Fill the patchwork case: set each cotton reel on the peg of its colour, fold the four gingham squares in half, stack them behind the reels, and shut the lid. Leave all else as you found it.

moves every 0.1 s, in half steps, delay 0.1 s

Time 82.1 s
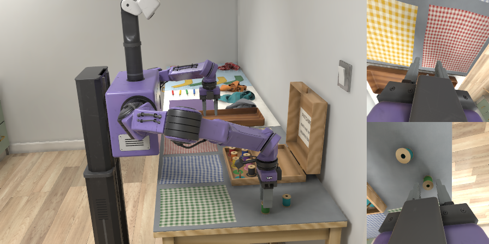C519 R558678548500600500501500400042e495589504 L522654711501600500400501499042e455615758

R500528500
R500518500
hold
hold
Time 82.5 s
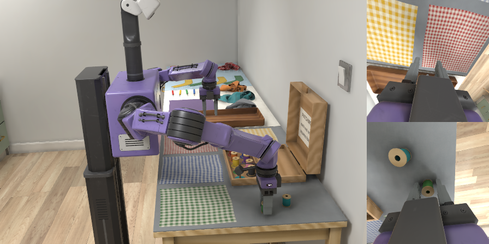C519 R558683547500600500501500400042e496590505 L522654711501600500400501499042e455615758

hold
hold
R500500500500500500481
hold
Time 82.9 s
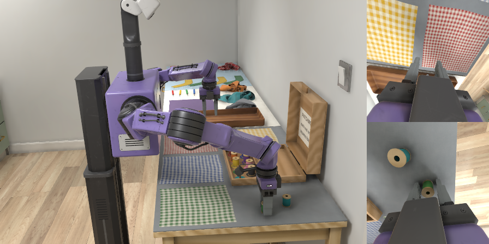C519 R558684547500600500501500400040e496590505 L522654711501600500400501499042e455615758

hold
hold
R500498500500500500494
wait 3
R500492500
R500480500
R500462500
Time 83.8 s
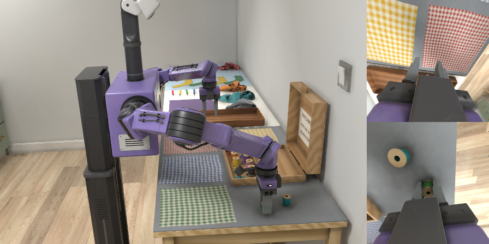C519 R558683547500600500501500400027e496590505 L522654711501600500400501499042e455615758

R499444502e482488491
R499424502e477486488
R498410508
R492418534
